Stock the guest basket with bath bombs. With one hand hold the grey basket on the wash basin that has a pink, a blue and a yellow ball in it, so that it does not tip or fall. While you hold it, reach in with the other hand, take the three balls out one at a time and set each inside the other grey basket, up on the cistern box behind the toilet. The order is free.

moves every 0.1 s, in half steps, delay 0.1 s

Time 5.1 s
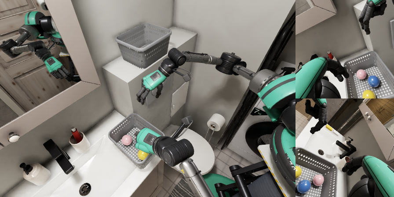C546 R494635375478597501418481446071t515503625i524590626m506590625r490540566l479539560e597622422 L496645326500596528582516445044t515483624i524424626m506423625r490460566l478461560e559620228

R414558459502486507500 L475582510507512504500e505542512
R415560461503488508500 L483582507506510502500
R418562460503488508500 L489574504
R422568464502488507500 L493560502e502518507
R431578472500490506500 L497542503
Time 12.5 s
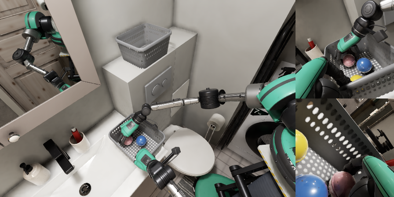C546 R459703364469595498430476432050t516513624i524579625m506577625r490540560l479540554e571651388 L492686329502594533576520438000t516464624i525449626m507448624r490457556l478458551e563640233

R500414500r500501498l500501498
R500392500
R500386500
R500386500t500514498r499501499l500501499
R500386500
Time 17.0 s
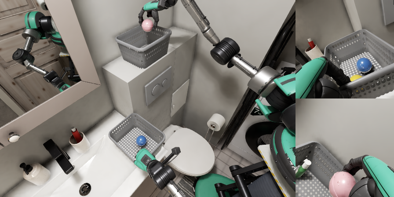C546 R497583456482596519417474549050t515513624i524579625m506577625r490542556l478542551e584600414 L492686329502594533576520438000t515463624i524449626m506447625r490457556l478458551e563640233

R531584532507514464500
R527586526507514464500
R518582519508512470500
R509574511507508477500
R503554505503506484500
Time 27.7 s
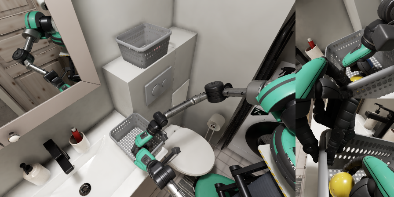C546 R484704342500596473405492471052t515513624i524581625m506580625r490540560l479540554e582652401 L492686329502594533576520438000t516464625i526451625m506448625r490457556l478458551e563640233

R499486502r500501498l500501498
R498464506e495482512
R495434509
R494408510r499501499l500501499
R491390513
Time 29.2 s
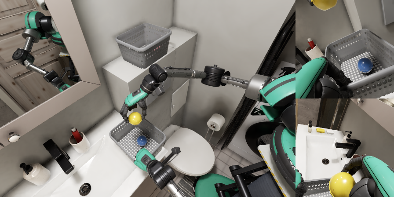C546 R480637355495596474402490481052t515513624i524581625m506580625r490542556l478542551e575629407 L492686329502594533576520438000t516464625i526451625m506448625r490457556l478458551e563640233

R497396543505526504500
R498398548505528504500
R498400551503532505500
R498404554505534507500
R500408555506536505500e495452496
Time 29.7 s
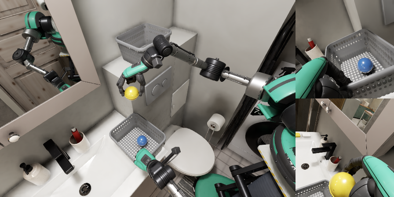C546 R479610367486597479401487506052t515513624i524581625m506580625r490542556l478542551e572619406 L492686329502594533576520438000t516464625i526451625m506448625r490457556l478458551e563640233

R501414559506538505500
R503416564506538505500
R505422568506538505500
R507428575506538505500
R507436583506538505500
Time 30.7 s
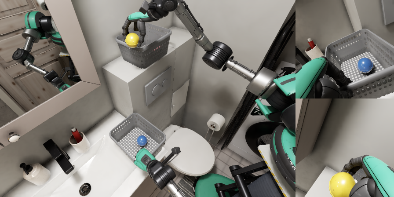C546 R482576410470595502427475564052t515513624i524581625m506580625r490542556l478542551e571599404 L492686329502594533576520438000t516464625i526451625m506448625r490457556l478458551e563640233

R524496606505524504500e524492524
R527502609503522503500
R527508606503520503500
R527512606503518503500
R525512599503516503500
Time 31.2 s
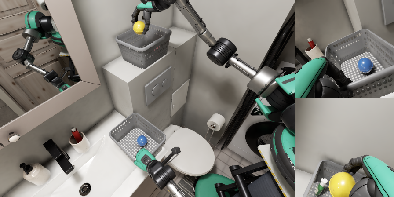C546 R488576439469594511442472577052t515513624i524581625m506580625r490542556l478542551e577598409 L492686329502594533576520438000t516464625i526451625m506448625r490457556l478458551e563640233

R523510586503516503500
R517508565503512503500
R513504546503508503500
R508502528502506501500
R504500511
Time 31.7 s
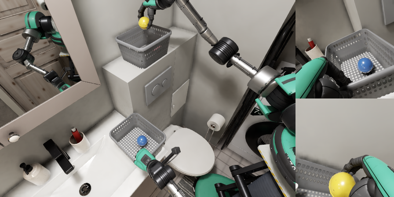C546 R493579458468594516452470582052t515513624i524581625m506580625r490542556l478542551e581599412 L492686329502594533576520438000t516464625i526451625m506448625r490457556l478458551e563640233

hold
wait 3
R501498498
hold
hold
R496524502497500497500t502515498m500493499r500501499
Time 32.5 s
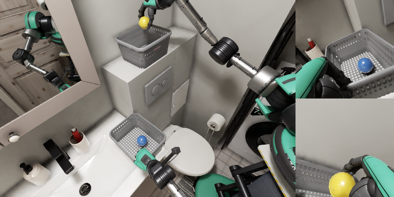C546 R493579458469594516452470582052t515513624i524581625m506580625r490542556l478542551e581599412 L492686329502594533576520438000t516464625i526451625m506448625r490457556l478458551e563640233

R490552505497500495500
R486574509494498492500
R485582511492498491500e506522508
R486588509492500491500e509524511
R489586506494500492500
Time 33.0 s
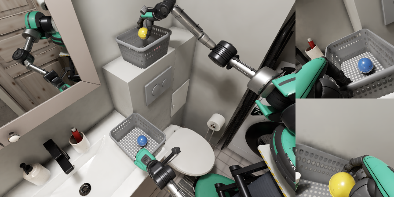C546 R490595460475596511450477583052t515513624i524581625m506580625r490543556l478542551e582603414 L492686329502594533576520438000t516464625i526451625m506448625r490457556l478458551e563640233

R493576505495498493500
R497560503495498496500
R502542501497500497500
R501526498
R501512498498500499500
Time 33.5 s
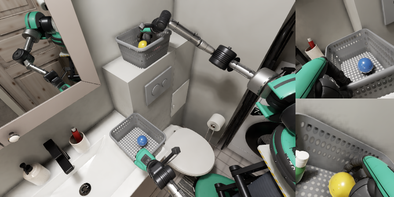C546 R489612461479597508448482584052t515513624i524581625m506580625r490543556l478542551e584610416 L492686329502594533576520438000t516464625i526451625m506448625r490457556l478458551e563640233

hold
hold
hold
R500500500t500515498
R500504500
R500506500
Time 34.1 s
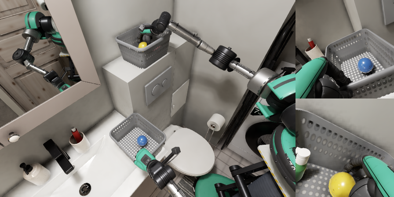C546 R489614461479598507448483584052t515513624i524581625m506580625r490543556l478542551e584610416 L492686329502594533576520438000t516464625i526451625m506448625r490457556l478458551e563640233

R503506500
R503508500
R500498500 L500500500500500500500
hold
hold
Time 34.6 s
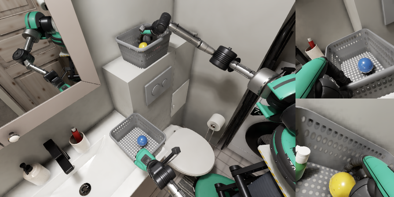C546 R489614461479598507448483584052t515513624i524581625m506580625r490543556l478542551e585611417 L492686329502595533576520438000t516464625i526451625m506448625r490457556l478458551e563640233

hold
hold
hold
Rt500513499i499493500m501494500
Rt500505500i500497500m500498500
Rt500499500i500501500m499500500
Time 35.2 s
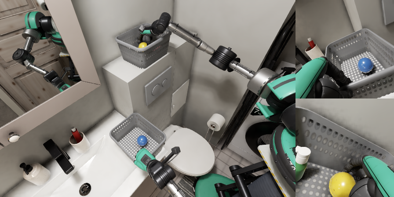C546 R489614461479598507448483584053t515513624i524581625m506580626r490543556l478542551e585611416 L492686329502595533576520438000t516464625i526451625m506448625r490457556l478458551e563640233

Rm500501500
Rt500499500i500502500m500502500
Rt500498500i500502500m500502500
Rt500495500i500504500m500504500r500500501
Rt500492500i500507500m500508499r500499502l500498504
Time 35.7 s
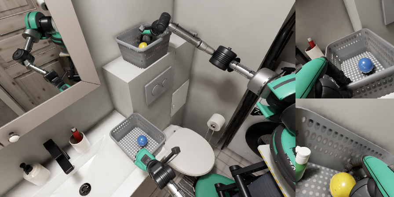C546 R489614461479598507448483584058t514510624i524584625m505583626r490543556l478542551e585611416 L492686329502595533576520438000t516464625i526451625m506448625r490457556l478458551e563640233

Rr500498506l500499503
Rm501504500r500499504l501497504
Rt501499500r500499506l501499504
R501478498r500499505l501499504
R501448498
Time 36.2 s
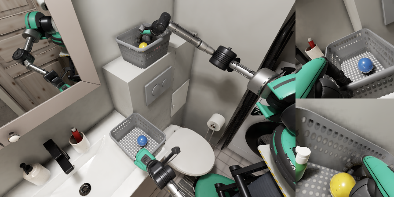C546 R489614461480598507448483584072t515503624i524590625m506590626r490541563l479539557e585611416 L492686329502595533576520438000t516464625i526451625m506448625r490457556l478458551e563640233

R507418492503500500500r500500502
R513402482506500500500l500500501
R523398467510500501500
R534404452514500502500
R529422433514496502500
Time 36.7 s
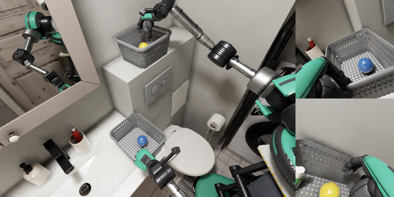C546 R492592456479597512448478583072t515503624i524590625m506590626r490540566l479539559e580603413 L492686329502595533576520438000t516464625i526451625m506448625r490457556l478458551e563640233

R517442414514490502500
R501462395513484501500e506498502
R492476387513480501500
R489484387511478499500
R488492386510478498500
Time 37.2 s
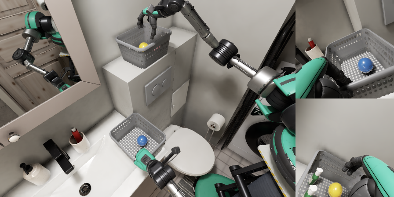C546 R495579432475594522440467573072t515503624i524590625m506590626r490540566l479539559e582602413 L492686329502595533576520438000t516464625i526451625m506448625r490457556l478458551e563640233

R486508388508474497500
R487526390507472495500
R487546402507470492500
R487564412506470490500
R488580426503470487500e506524508
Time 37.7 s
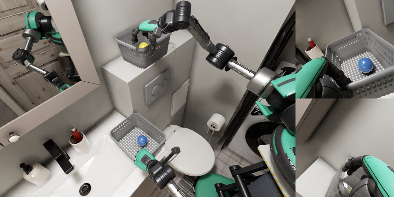C546 R491585404473593524423464553072t515503624i524590625m507590626r490540566l479539559e578605411 L492686329502595533576520438000t516464625i526451625m506448625r490457556l478458551e563640233

R487588436500470484500e512524511
R489594443500470484500
R489596445500470484500
R489600445500472484500 L503500500
R488596444500472484500
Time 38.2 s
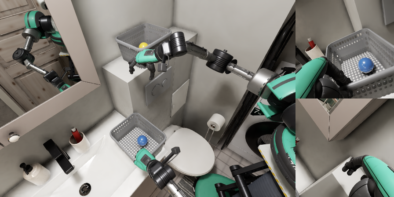C546 R488609388480596520408475529072t515503624i524590625m507590626r490540566l479539559e580612413 L492686329502595533576520438000t516464625i526451625m506448625r490457556l478458551e563639234

R488596444500470484500
R489596445500470484500
R489594445502472486500e492522493
R490594444502472486500
R489596445502472486500
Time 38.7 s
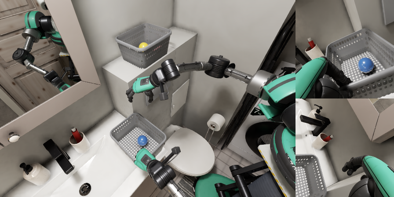C546 R485635373489598518401488504072t515503624i524590625m507590626r490540566l479539559e579619412 L492686329502595533576520438000t516464625i526451625m506448625r490457556l478458551e563639233

R486598448501474487500
R489604458501478487500
R489604470501482490500
R492598482500486494500
R492584493500492497500e503520497
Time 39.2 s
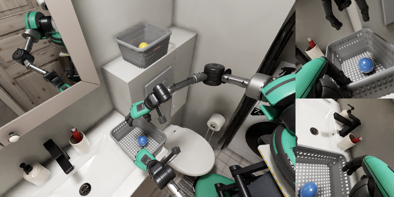C546 R482662362497598518401500483072t515503624i524590625m507590626r490540566l479539559e575628407 L492686329502595533576520438000t516464625i526451625m506448625r490457556l478458551e563640233

R494564500
R496542502
R499522502
hold
R502500501
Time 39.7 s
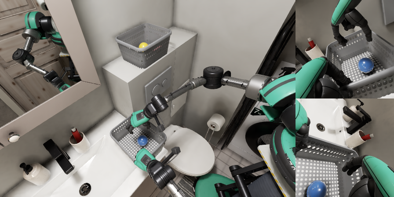C546 R481675362497598518402501481072t515503624i524590625m507590626r490540566l479539559e576632407 L492686329502595533576520438000t516464625i526451625m506448625r490457556l478458551e563640233

hold
hold
R500498500
hold
hold
R500498500
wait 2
R506528500
R508560499
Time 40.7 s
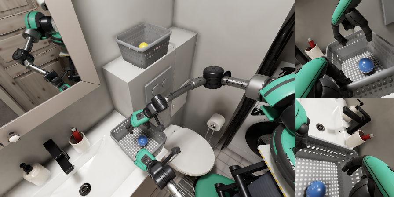C546 R481675362497598517402500481072t515503624i524590625m507590626r490540566l479539559e576632407 L492686329502595533576520438000t516464625i526451625m506448625r490457556l478458551e563640233

R510588498
R508594497
R507588498
R503572500
R501550498
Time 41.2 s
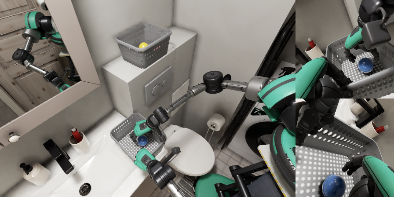C546 R482697361497598518402501481072t515503624i524590625m507590626r490540566l479539559e578639405 L492686329502595533576520438000t516464625i526451625m506448625r490457556l478458551e563640233

R502532501
R502514501
hold
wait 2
Rt500506500i500495500m500495500
hold
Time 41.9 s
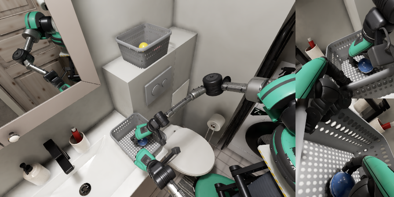C546 R482703361497598517402500481072t515503624i524590625m507590626r490540566l479539559e578642404 L492686329502595533576520438000t516464625i526451625m506448625r490457556l478458551e563640233

R500500500i500495500m500495500
Rt500505500i500495500m500495500
Rt500505500i500495500m500495500
Rt500505500i500495500m500495500
Rt500499500i500499500m500498500
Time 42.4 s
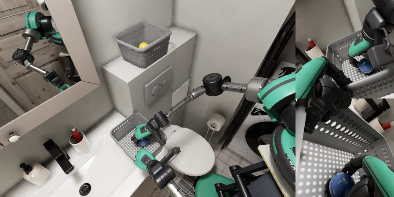C546 R482703361497598518402500481056t515511624i524583625m506583626r490540566l479539559e578642404 L492686329502595533576520438000t516464625i526451625m506448625r490457556l478458551e563640233

Rt500505500i499498500m500498499
Rt500511500i499496500m500495499r500500497l500501498 Lm500503499
Rt501516498i499494499m500493498l501500497
Ri500493499r500500497l501501497
Rt501515498i500492499m500491498r500500497l501501497
Rr500500497
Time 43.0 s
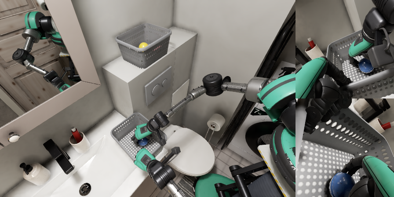C546 R482703361497598518402500481053t515513624i524581625m506581625r490540562l479540556e578642404 L492686329502595533576520438000t516464625i526451625m507448625r490457556l478458551e563640233

Rr500500497l500500498
Rr500500497l500500498
R500486500
R500462500r500501498l500501498e499480510
R500432500
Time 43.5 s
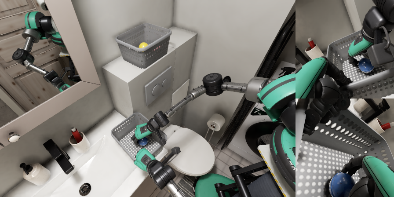C546 R482701361497598517402500481053t515513624i524581625m507581625r491540558l479540553e578641404 L492686329502595533576520438000t516464625i526451625m507448625r490457556l478458551e563640233

R500406500
R498390499m499492499r499501499l500501499
R497384500
R498386499
R500386500r500501499
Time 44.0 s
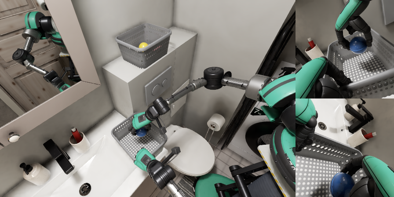C546 R482676361497598518402500481053t515513624i524581625m506581625r490542557l478542551e577633407 L492686329502595533576520438000t516464625i526451625m507448625r490457556l478458551e563640233

R500386503e490460502
R499386507499502502500e489458501
R498386511499506502500
R497388516499506502500
R496388520497508503500
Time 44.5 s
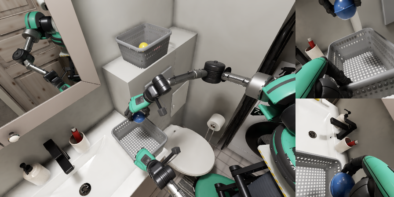C546 R482646363496598517401499483053t515513624i524581625m506581625r490542556l478542551e574624407 L492686329502595533576520438000t516464625i526451625m507447625r490457556l478458551e563640233

R495390524498510506500
R495390530498512506500
R495390533498514506500
R496394539498516506500e486454488
R494396543496518507500e491452489
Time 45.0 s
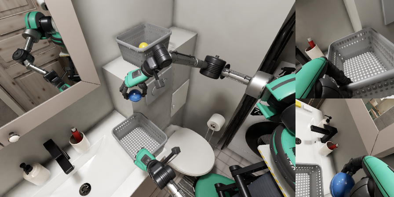C546 R481617371493599515400494494053t515513624i524581625m506581625r490542556l478542551e571615405 L492686329502595533576520438000t516464625i526451625m507447625r490457556l478458551e563640233

R494398550496520507500
R494398553496520510500
R496406560496520510500
R499410568496522510500
R504418578498522509500
